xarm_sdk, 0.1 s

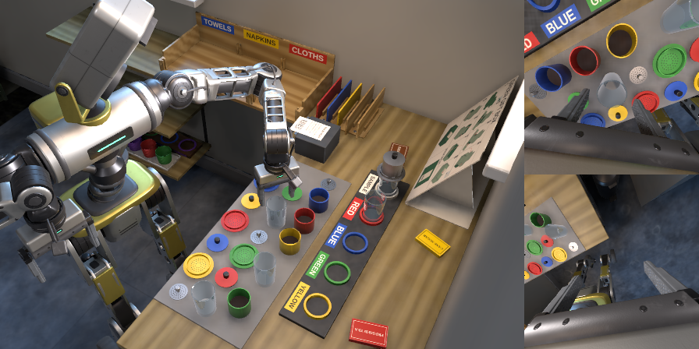R 287 -227 348, 0 0 -100, 0 -100 0, 110. L 328 324 121, 0 0 -100, -41 -91 0, 77. Base. Camera 994 -350 1209, -50 47 -73, 69 72 -2
right.set_servo_cartesian([287.2, -227.3, 348.5, 180.0, 0.0, 0.0])
right.set_gripper_position(850)
left.set_servo_cartesian([328.2, 323.8, 121.1, -179.8, -0.1, -23.9])
left.set_gripper_position(592)
base.move(0.0, 0.0, 0.0)

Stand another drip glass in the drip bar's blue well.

right.set_servo_cartesian([287.4, -227.5, 348.3, 180.0, 0.0, 0.0])
left.set_servo_cartesian([328.0, 323.7, 103.5, -179.8, -0.1, -23.9])
base.move(-0.1, 0.0, 0.0)
